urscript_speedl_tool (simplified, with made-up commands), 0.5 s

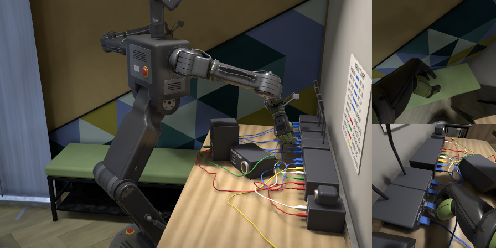R 483 750 1766, 53 84 -10, -30 8 -95, 3, tips 15 32 125, 16 56 124, 7 45 62, -10 43 55, -22 42 51. L -10 503 2404, 50 83 -23, -8 -22 -97, 10, tips 15 -29 124, 15 -64 125, 6 -44 74, -10 -41 66, -21 -39 60. Base. Camera 794, 0 35 94, 100 0 0

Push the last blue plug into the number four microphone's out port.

right: speedl(in_tool([0.003, 0.000, 0.001, 0.00, 0.00, 0.00]), a=5)
right: rq_move(255)
right: set_thumb([0.000, 0.000, 0.000])
right: set_index([0.000, 0.000, 0.000])
right: set_middle([0.000, 0.000, 0.000])
right: set_ring([0.000, 0.000, 0.000])
right: set_little([0.000, 0.000, 0.000])
left: speedl(in_tool([0.000, 0.000, 0.000, 0.00, 0.00, 0.00]), a=5)
left: rq_move(229)
left: set_thumb([0.000, 0.000, 0.000])
left: set_index([0.000, 0.000, 0.000])
left: set_middle([0.000, 0.000, 0.000])
left: set_ring([0.000, 0.000, 0.000])
left: set_little([0.000, 0.000, 0.000])
set_base([0.000, 0.000, 0.000])
